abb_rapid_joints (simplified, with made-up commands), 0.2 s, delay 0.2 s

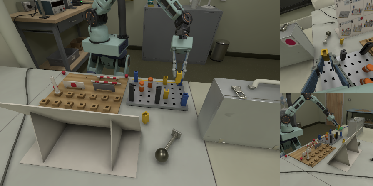R joints -72 43 10 88 -69 57 117, 343 570 179, 74 8 -67, 12 -99 0, 23. Torso joints 279. Base. Camera 961 534 533, -76 -18 -63, -26 97 3
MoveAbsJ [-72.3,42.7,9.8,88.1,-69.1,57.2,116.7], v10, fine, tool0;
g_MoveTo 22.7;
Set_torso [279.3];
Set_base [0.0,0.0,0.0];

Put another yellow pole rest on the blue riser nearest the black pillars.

MoveAbsJ [-75.4,51.3,7.6,77.8,-72.7,58.4,116.8], v300, fine, tool0;
g_MoveTo 11.9;
